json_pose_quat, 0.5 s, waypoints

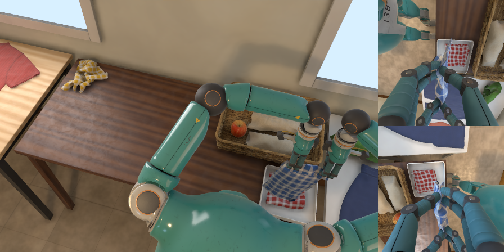R 331 -270 1097, -13 -1 -99, -99 0 13, 0, tips 0 -9 146, 12 7 147, -12 7 148. L 329 -161 1099, -12 0 -99, 99 -1 -12, 0, tips 0 4 146, 12 -9 147, -12 -10 148. Base. Camera -285 38 2050, 56 15 -81, 28 -96 2
{"right": {"position": [0.331, -0.270, 1.097], "rotation": [0.047, 0.706, -0.705, -0.041], "gripper": 0.000, "thumb": [0.000, -0.009, 0.146], "index": [0.012, 0.007, 0.147], "middle": [-0.012, 0.007, 0.148]}, "left": {"position": [0.329, -0.161, 1.099], "rotation": [0.043, -0.709, -0.703, 0.043], "gripper": 0.000, "thumb": [0.000, 0.004, 0.146], "index": [0.012, -0.009, 0.147], "middle": [-0.012, -0.010, 0.148]}, "base": [0.000, 0.000, 0.000]}

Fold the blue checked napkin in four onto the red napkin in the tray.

{"right": {"position": [0.330, -0.271, 1.097], "thumb": [0.000, 0.000, 0.143], "index": [0.012, 0.002, 0.145], "middle": [-0.012, 0.000, 0.145]}, "left": {"position": [0.329, -0.161, 1.100], "thumb": [0.000, -0.004, 0.142], "index": [0.012, -0.003, 0.145], "middle": [-0.012, -0.002, 0.145]}, "base": [0.000, 0.000, 0.001]}
